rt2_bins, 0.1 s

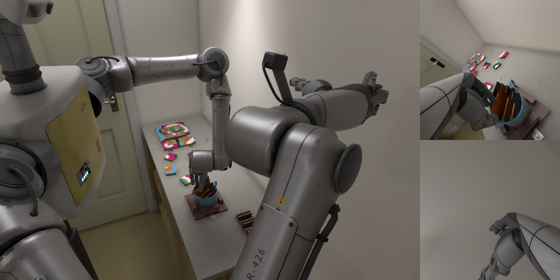R 646 -108 734, 24 97 -7, 97 -24 2, 104, tips 9 -10 133, 25 112 135, 7 113 135, -11 113 131. L 395 281 133, -5 -4 -100, 15 -99 3, 24, tips 15 -30 135, 25 -70 135, 7 -70 135, -11 -71 131. Camera 420 -551 917, 2 83 -56, 100 -4 -2

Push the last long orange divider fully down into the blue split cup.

0 128 128 128 128 128 128 0 128 128 128 128 128 128 128 128 128 128 128 128 128 129 123 128 128 124 196 128 128 128 128 128 128 128 128 128 128 128 128
